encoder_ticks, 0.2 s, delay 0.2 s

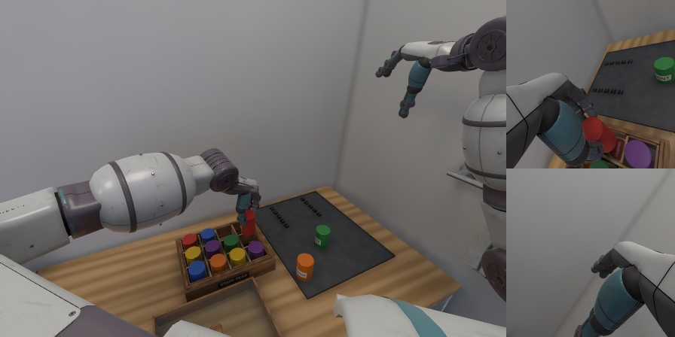R joints 90 -4 -22 109 15 -94 14, 788 99 539, 52 24 -82, 74 35 57, 119, tips 21 -14 152, 30 130 154, 6 130 155. L joints 103 90 -81 120 66 -51 34, 622 470 170, 0 0 -100, -100 8 0, 42, tips 22 -26 153, 34 -87 155, 9 -88 154. Torso joints 408. Base. Camera 62 257 663, 83 28 -48, 30 -95 -3
3077,1998,1802,3291,2214,982,2206,119,21,-14,152,30,130,154,6,130,155,3216,3075,1130,3417,2803,1469,2432,42,22,-26,153,34,-87,155,9,-88,154,408,0,0,2048

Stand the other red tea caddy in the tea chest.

3077,1998,1802,3290,2213,983,2206,119,21,-14,152,30,130,154,6,130,155,3196,3070,1119,3413,2774,1490,2446,27,24,-43,150,33,-78,153,9,-81,152,408,0,0,2048
